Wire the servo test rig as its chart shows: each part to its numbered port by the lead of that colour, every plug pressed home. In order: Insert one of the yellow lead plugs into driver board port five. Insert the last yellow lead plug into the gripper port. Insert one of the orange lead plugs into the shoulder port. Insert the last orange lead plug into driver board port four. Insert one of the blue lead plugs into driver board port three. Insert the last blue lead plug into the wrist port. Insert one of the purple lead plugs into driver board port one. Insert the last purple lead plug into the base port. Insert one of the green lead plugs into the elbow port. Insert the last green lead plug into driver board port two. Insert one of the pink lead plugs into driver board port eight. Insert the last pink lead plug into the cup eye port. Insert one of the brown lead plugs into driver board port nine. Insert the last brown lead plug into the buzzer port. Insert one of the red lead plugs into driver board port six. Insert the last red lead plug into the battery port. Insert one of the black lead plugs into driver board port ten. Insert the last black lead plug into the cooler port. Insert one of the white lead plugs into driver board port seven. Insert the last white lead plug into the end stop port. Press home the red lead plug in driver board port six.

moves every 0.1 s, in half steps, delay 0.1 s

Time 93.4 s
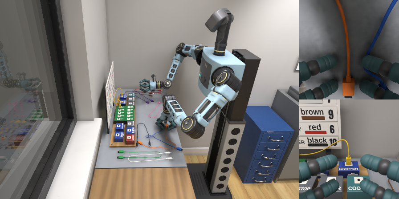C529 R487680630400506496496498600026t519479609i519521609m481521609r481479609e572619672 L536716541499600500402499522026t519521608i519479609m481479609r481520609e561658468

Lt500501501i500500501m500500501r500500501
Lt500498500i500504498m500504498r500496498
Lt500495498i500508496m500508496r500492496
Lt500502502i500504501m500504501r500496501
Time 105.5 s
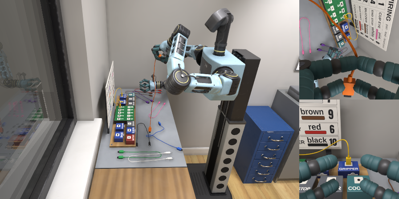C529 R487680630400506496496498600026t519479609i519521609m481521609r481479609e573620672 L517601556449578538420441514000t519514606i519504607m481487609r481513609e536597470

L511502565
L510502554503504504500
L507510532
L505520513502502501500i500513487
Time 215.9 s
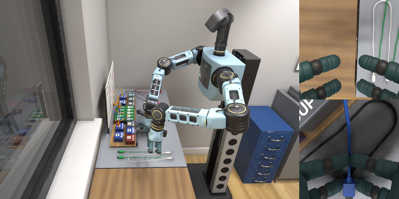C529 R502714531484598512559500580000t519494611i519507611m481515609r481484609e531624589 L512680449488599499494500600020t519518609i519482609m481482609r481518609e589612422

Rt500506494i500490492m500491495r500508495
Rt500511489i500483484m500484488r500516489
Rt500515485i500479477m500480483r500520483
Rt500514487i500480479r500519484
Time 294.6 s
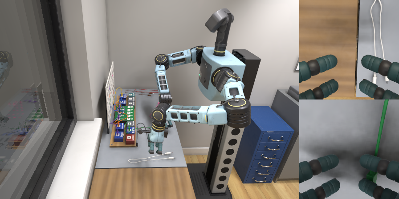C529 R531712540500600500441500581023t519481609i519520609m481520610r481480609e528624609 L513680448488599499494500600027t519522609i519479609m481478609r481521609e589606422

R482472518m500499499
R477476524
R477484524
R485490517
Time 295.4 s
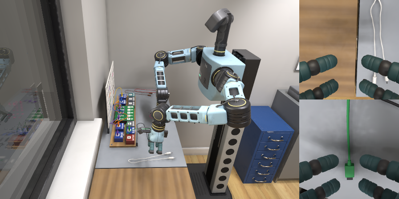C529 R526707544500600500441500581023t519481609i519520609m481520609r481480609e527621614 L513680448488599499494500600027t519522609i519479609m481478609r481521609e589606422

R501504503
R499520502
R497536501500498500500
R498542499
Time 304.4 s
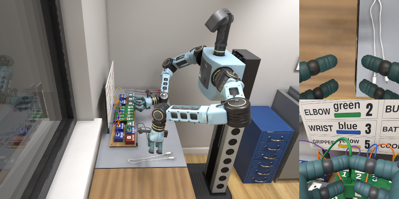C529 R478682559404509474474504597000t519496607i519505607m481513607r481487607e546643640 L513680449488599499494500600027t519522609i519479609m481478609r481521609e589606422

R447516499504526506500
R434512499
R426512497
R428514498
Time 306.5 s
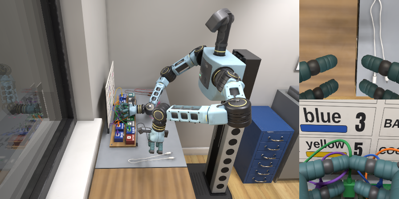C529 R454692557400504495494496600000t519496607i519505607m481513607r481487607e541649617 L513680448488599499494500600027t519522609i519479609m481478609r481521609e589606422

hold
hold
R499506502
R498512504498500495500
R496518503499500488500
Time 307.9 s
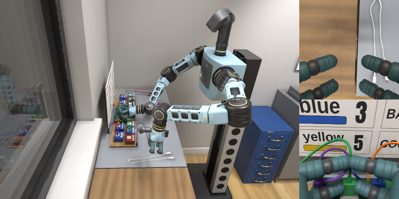C529 R454695558401510495494497600000t519496607i519505607m481513607r481488607e541649616 L513680449488599499494500600027t519522609i519479609m481478609r481521609e588606422

R499508502t500500498i500496495m500492495r500508495
R501504503t500490502i500508501m500501501r500498501
R504500502t500488502i500512502m500505502r500495502
R514496503t500487503i500513503m500505502r500494503
R527488504t500493501i500511502m500505502r500494502
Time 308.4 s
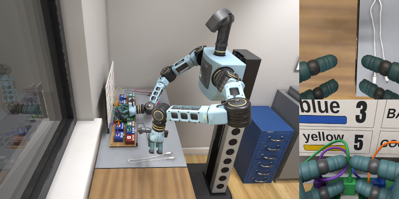C529 R454695557401511495494497600007t519488608i519511607m481515608r481486607e541649617 L513680448488599499494500600027t519522609i519479609m481478609r481521609e588606422

R551480505t500498500i500508501r500495502e504494533
R573474506i500503500r500499500e507494541
R590472508i500499500m500499500r500501500
R598472510500498500500i500497500
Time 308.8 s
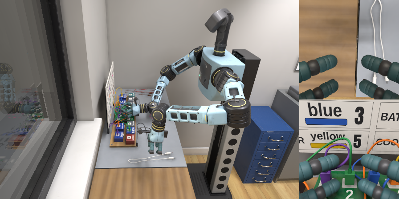C529 R463692558401510494494497600024t519482609i519521609m481519610r481481609e543649625 L513680448488599499494500600027t519522609i519479609m481478609r481521609e589606422

R599470517498486495500i500497500
R591466524496472489500
R575472530497454483500
R559478529495444478500
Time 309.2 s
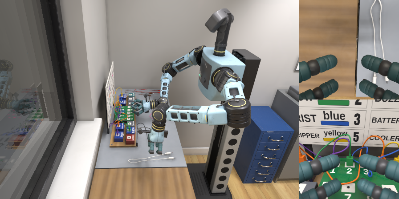C529 R478687560402514487486498599021t519482609i519519609m481518610r481482609e545647635 L513680448488599499494500600027t519522609i519479609m481478609r481521609e589606422

R547486527497438474500
R540490524496440471500
R535492524498442472500
R533494523498444472500
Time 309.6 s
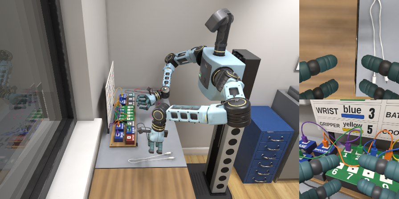C529 R488685564415527454453504588020t519482609i519518609m481518610r481482609e552634654 L513680449488599499494500600027t519522609i519479609m481478609r481521609e589606422

R533494523500446473500
R532496525500448473500
R532496526502452472500
R533498529505454471500
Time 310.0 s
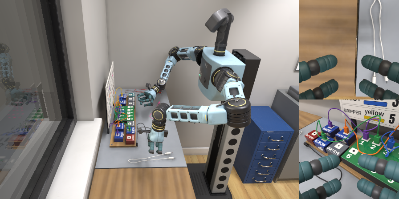C529 R495684567443540428427516566020t519482609i519518609m481518610r481482609e560624665 L513680449488599499494500600027t519522609i519479609m481478609r481521609e589606422

R535498533509452469500
R541500540512450466500
R547502550522450464500
R556504558532452462500
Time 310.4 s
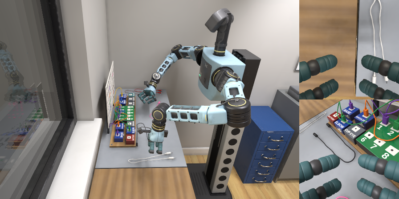C529 R501684572470551419416526548020t519482609i519518609m481518610r481482609e563621667 L513680449488599499494500600027t519522609i519479609m481478609r481521609e589606422

R559510571544458464500
R560514578553464468500
R558522586563472475500
R556528590568478484500
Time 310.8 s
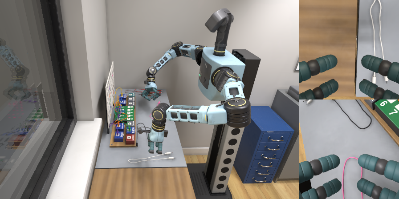C529 R511687584503571430412536532020t519482609i519518609m481518610r481482609e563616668 L513680449488599499494500600027t519522609i519479609m481478609r481521609e589606422

R552536594573484496500
R547542596573490505500
R538550592571494514500
R530556586564498520500
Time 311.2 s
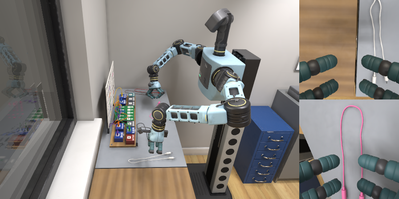C529 R521693601513593465410526536020t519482609i519518609m481518610r481482609e564612669 L513680449488599499494500600027t519522609i519479609m481478609r481521609e589606422

R520558563550498520500
R511554541534500517500
R506536521
R503516508509500504500
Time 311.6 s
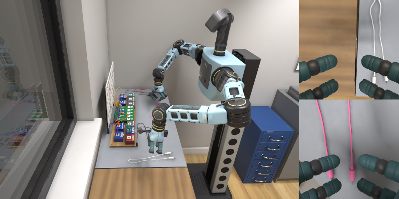C529 R525704614502600496408504540020t519482609i519518609m481518610r481482609e565614669 L513680449488599499494500600027t519522609i519479609m481478609r481521609e589606422

hold
hold
hold
hold
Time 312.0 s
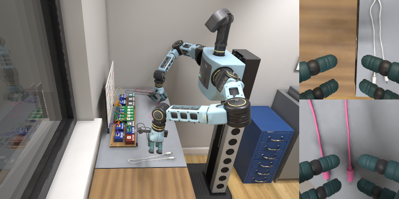C529 R525706615500600500408500540020t519482609i519518609m481518610r481482609e564614669 L513680449488599499494500600027t519522609i519479609m481478609r481521609e589606422

hold
R500524500500498500500
R500548500499496502500
R500554500
R502542501
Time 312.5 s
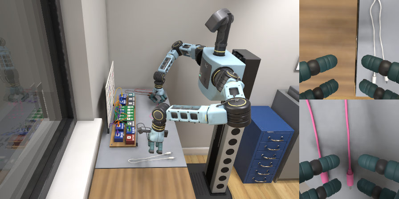C529 R525710615500600500408500539020t519482609i519518609m481518610r481482609e563615668 L513680449488599499494500600027t519522609i519479609m481478609r481521609e589606422

R502528501
R504520502
R502512501
hold
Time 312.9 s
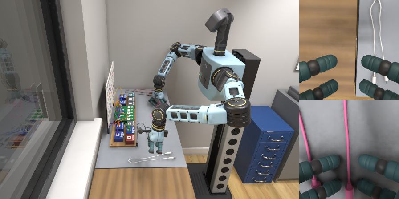C529 R525716614500600500408500538020t519482609i519518609m481518609r481482609e561618667 L513680449488599499494500600027t519522609i519479609m481478609r481521609e589606422

hold
Rt500500501m500501501
hold
Rt500504501i500496501m500496501r500504501
R502506501
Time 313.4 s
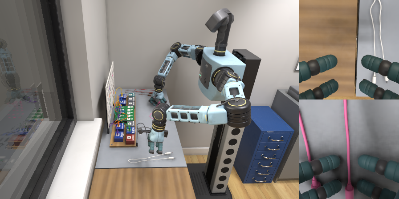C529 R525716614500600500408500538019t519482608i519518609m481517608r481483608e561618667 L513680449488599499494500600027t519522609i519479609m481478609r481521609e588606422

Rt500504501i500496501m500496501r500504501
R501504503t500504501i500496501m500496501r500504501
Rt500504501i500496501m500496501r500504501
Rt500505501i500495501m500496501r500504501
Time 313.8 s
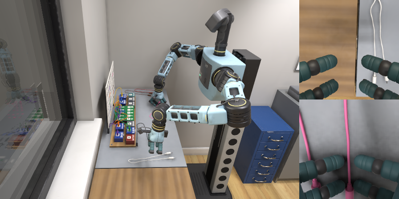C529 R524716614500600500408500538009t519488609i519513609m481513608r481487608e561618667 L513680448488599499494500600027t519522609i519479609m481478609r481521609e588606422

Rt500505500i500495500m500496500r500504500
Rt500505500i500495500m500496500r500504500
Rt500505500i500495500m500501500r500499500
R504506502t500505500i500495500
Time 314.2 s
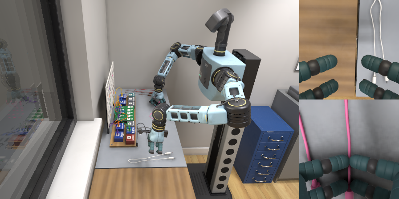C529 R524716614500600500408500538000t519494609i519508609m481509609r481491608e561618667 L513680449488599499494500600027t519522609i519479609m481478609r481521609e588606422

Rt500505500
R503506504t500505500i500495500
R503506504t500503498i500495497m500496498r500504498
R501506503t500507493i500488490m500488492r500512492
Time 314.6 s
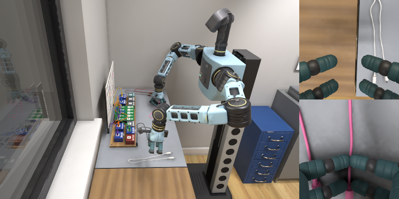C529 R525716614499600499408499538000t519496610i519508610m481510609r481490609e561618667 L513680448488599499494500600027t519522609i519479609m481478609r481521609e588606422

Rt500512488i500481482m500482485r500518485
R503504504
Rt500510492i500484487m500489491r500511491
Rt500510491i500484486m500488490r500512490
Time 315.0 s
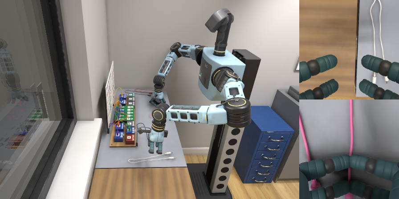C529 R524716614499600500408500538000t519496609i519507609m481506607r481494606e561618667 L513680449488599499494500600027t519522609i519479609m481478609r481521609e588606422

hold
Rt500511490i500483485m500487489r500513489
hold
Ri500482484m500486488r500514488
Rt500512489i500482483
Rm500485487r500515487e510514503
R504504502i500481482m500485486e522528506
Re529540505
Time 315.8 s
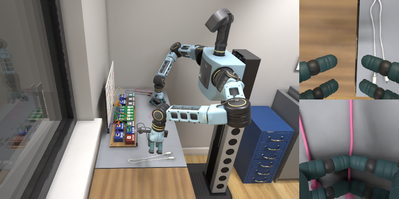C529 R524716614500600500408500538000t519496609i519507609m481506607r481494607e561618667 L513680448488599499494500600027t519522609i519479609m481478609r481521609e589606422

Rr500515486e531544504
Re530544501
Re530540501
Re530540499
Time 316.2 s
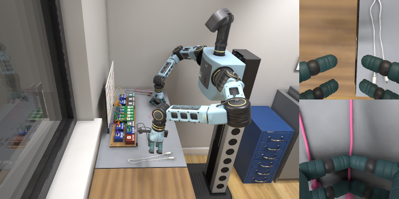C529 R525716614500600500408500538000t519496609i519507609m481506607r481494607e566625668 L513680449488599499494500600027t519522609i519479609m481478609r481521609e589606422

Re533544496
Re534546494
Re536550491
Re537554487
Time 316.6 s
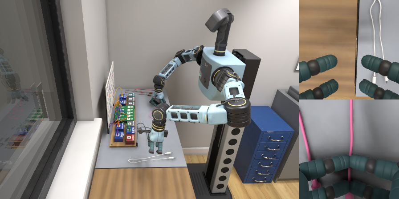C529 R525716614500600500408500538000t519496609i519507609m481506607r481494607e572632667 L513680449488599499494500600027t519522609i519479609m481478609r481521609e588606422

R502504501e542558483
Re545564475
R501502503e549568468
R499490502e532548475
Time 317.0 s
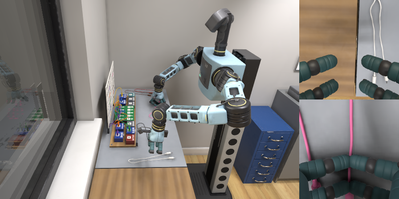C529 R524716614500600500408500538000t519496609i519507609m481506607r481494607e579642665 L513680449488599499494500600027t519522609i519479609m481478609r481521609e588606422

R496470498
R481442480492502507500m500485487r500515487
R459418460481504517500t500510492i500485487m500489491r500511491
R441410443467506526500t500508493i500487490m500491493r500509493
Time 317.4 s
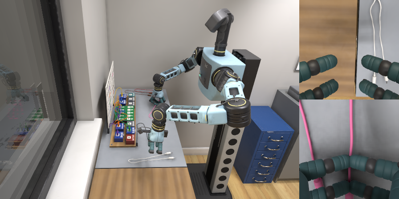C529 R523711613499600498408500539000t519496609i519507609m481506607r481494607e583647662 L513680449488599499494500600027t519522609i519479609m481478609r481521609e588606422

R429412430459508529500t500510492i500485488m500489491r500511491
R425418426452508530500t500511490i500483485m500487489r500513489
R424424423445506531500t500512489i500482483m500486487r500514487e499526479
R428434427439506530500t500513488i500481481m500485485r500515485e510530478
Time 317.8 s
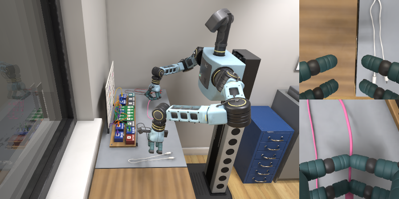C529 R509694599480594473411494544000t519496609i519507609m481506607r481494607e580648661 L513680449488599499494500600027t519522609i519479609m481478609r481521609e589606422

R434442435436506531500e519534476
R440450444435506533500e528536474
R446454451435508537500
R450462456440514542500
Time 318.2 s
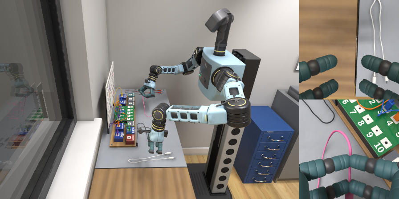C529 R498684588465576445413495549000t519496609i519507609m481506607r481494607e582653658 L513680449488599499494500600027t519522609i519479609m481478609r481521609e589606422

R453466459443520544500
R457472466450528543500
R461476470458534542500
R464482474464540538500
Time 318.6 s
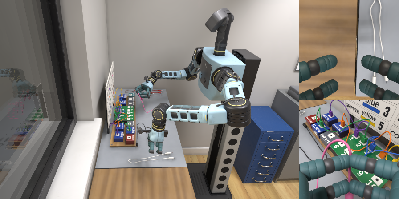C529 R489677580444542429419493559000t519496609i519507609m481506607r481494607e589661650 L513680449488599499494500600027t519522609i519479609m481478609r481521609e589606422

R468486474469544536500e545554408
R470490474473550533500e546554382
R470494474476554531500e545550357
R470500474480558528500
